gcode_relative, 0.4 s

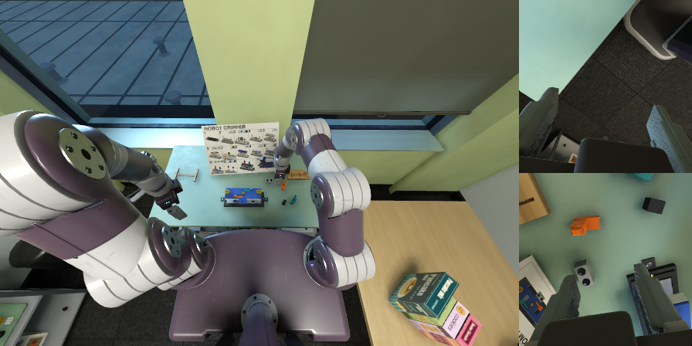R 473 -98 128, -1 1 -100, -99 11 1, 58. L 243 286 348, 0 0 -100, -87 -49 0, 94. Base. Head 0 58. Camera 11 1 915, 53 0 -85, 0 -100 0

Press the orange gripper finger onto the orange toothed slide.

T1 G91 G1 X10.5 Y-42.5 Z-26.2 A0.0 B-0.3 C-4.0 S58.2
T2 G91 G1 X-0.1 Y-0.5 Z0.1
